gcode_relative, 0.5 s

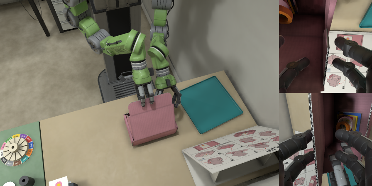R 534 -33 1005, 57 0 -82, -82 -1 -57, 28, tips 19 -22 147, 18 22 147, -18 22 146, -18 -23 147. L 555 86 919, 73 4 -68, -5 100 0, 72, tips 19 20 147, 18 -68 148, -18 -33 147, -18 19 147. Base. Camera 925 -188 1826, -46 15 -88, 30 95 1

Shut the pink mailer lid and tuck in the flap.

T1 G91 G1 X2.6 Y1.2 Z1.5 A0.3 B-2.1 C0.0 S17.1
T1 M100 (thumb) 0.0 -3.0 -0.7
T1 M100 (index) 0.0 -5.4 0.0
T1 M100 (middle) 0.0 -4.2 0.0
T1 M100 (ring) 0.0 -1.9 -0.8
T2 G91 G1 X-31.3 Y79.3 Z33.7 A4.3 B2.7 C-0.4 S97.9
T2 M100 (index) 0.0 -20.0 -10.2
